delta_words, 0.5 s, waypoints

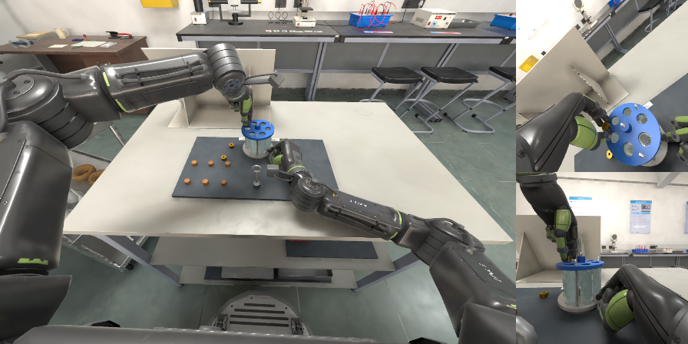R 42 398 451, -52 57 64, 35 -54 77, 0, tips 21 44 81, 17 51 125, 6 43 74, -10 41 66, -22 39 60. L -37 311 505, 1 100 9, -10 9 -99, 12, tips 14 -33 125, 24 -60 126, 6 -60 126, -10 -40 66, -21 -39 60. Base. Head 2 48. Camera 1274, 0 74 67, 100 0 0

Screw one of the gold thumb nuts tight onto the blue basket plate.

R down 6 away 1 tipnear 1 open 1t500500500i499502500m500500500r500499501l500500501 L down 1 away 2 ccw 2 close 12t502488496i499508497m500507498r500499498l500500498 B500500500
